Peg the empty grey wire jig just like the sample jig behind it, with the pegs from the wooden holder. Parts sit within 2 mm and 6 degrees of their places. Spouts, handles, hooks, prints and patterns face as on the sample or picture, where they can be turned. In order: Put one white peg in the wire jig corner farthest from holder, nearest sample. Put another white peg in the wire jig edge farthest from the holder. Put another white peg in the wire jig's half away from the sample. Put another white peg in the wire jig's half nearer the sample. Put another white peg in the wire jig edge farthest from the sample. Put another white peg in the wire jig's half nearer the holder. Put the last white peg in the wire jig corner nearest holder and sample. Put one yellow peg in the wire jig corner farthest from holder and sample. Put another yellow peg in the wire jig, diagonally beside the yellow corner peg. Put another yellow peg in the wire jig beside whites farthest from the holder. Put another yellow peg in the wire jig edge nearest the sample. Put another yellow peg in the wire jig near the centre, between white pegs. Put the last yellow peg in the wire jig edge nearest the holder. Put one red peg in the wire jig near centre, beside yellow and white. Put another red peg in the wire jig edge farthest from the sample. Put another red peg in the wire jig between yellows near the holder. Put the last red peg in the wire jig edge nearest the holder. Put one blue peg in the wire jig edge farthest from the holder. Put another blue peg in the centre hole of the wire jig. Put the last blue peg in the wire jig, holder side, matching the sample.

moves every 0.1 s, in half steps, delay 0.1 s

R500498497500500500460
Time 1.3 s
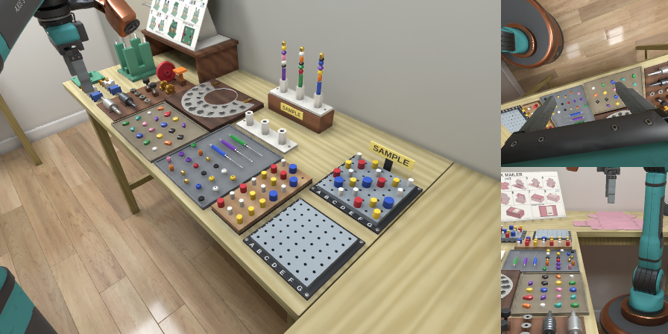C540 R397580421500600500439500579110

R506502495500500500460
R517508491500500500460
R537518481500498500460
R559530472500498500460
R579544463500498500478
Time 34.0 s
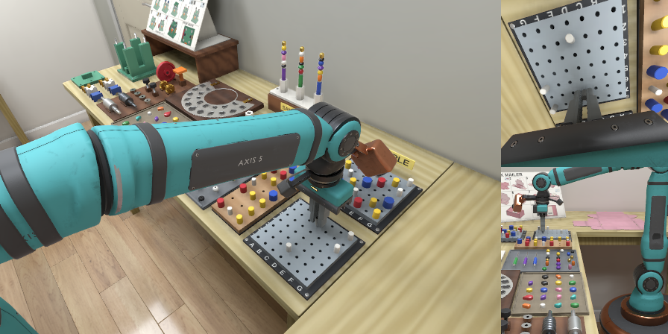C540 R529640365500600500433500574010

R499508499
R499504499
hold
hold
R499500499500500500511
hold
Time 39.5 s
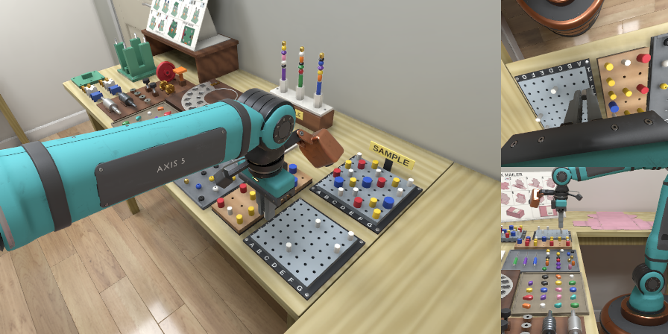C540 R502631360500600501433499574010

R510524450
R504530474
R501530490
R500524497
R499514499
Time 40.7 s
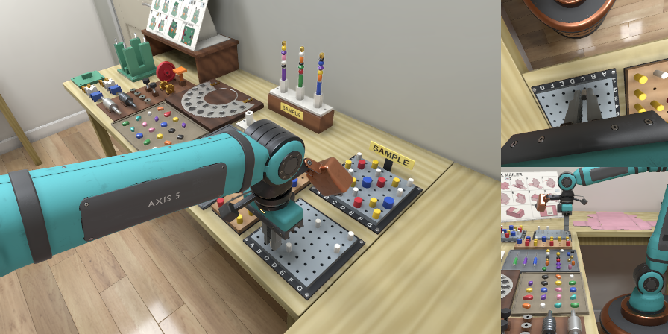C540 R504638349500600500433500574010

R499510499
R499512499
R499512499
R499510499
R499510499
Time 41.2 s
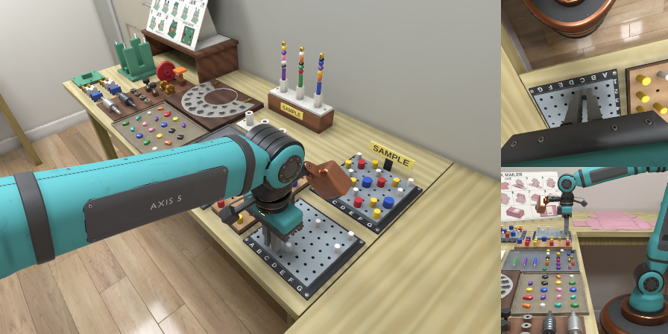C540 R504640350500600500433500574010

R499508499
R499506499
hold
hold
R499498499
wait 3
R499498499500500500511
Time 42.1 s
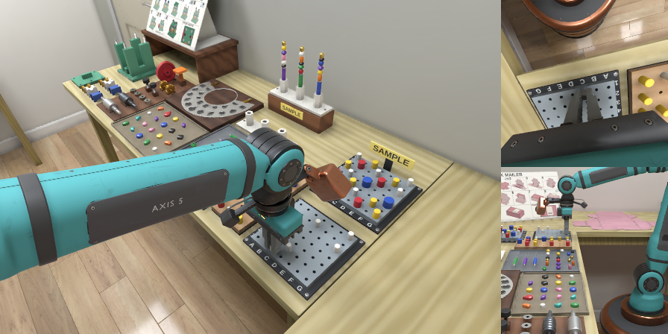C540 R504642350500600500433500574010

hold
hold
R499490499
R499482499
R499470499
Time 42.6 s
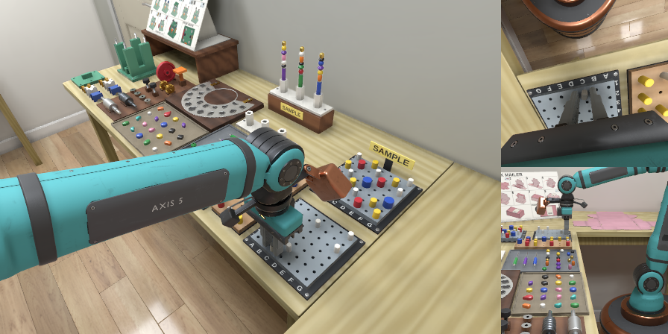C540 R504641350500600500433500574021

R497462500
R492460509
R480464519
R462472539
R443480557
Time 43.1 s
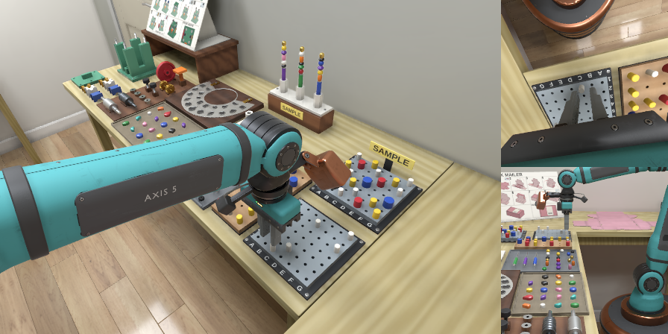C540 R502634351500600500433500574021

R429488576
R419494583
R418496585
R423500579
R438508563
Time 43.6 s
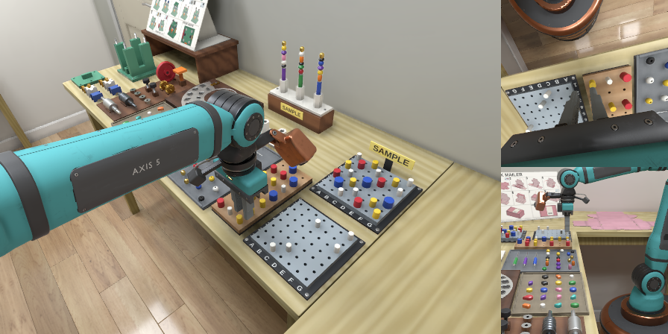C540 R488632367501600500433501574021

R454518545
R471528525
R486534512
R494534503
R499530499
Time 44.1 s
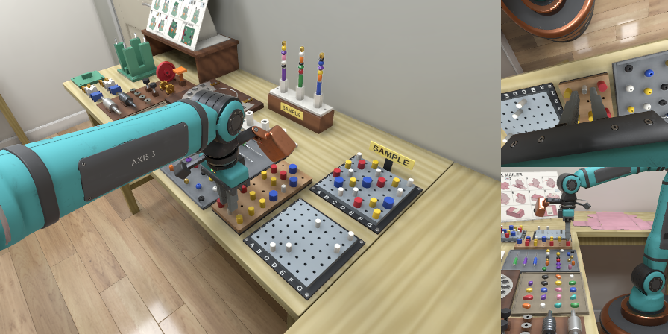C540 R480636375500600500433500574021

R499522499
R500516497
hold
hold
hold
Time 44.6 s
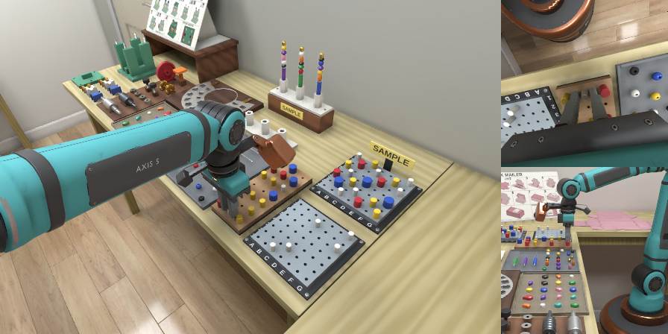C540 R480642375500600500433500574021

R499498499500500500479
hold
hold
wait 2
R499492499
R499484499
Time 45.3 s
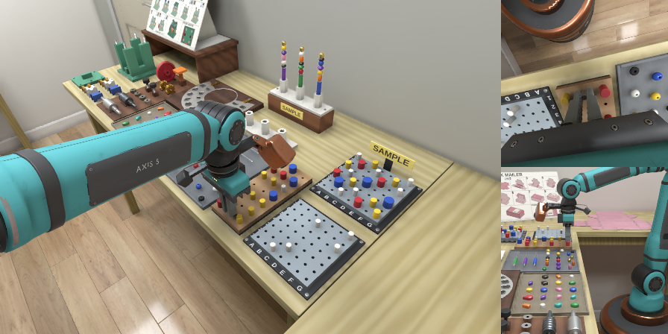C540 R480642375500600500433500574010

R499472499
R501462499
R510456495
R525454490
R550462484
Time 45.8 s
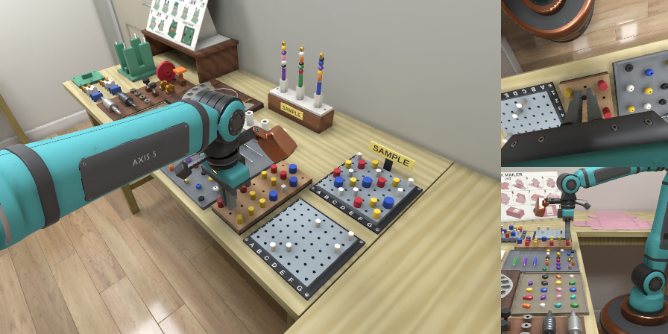C540 R481635375500600500433500574010

R573472477
R596484471
R607492465
R610496465
R602498466
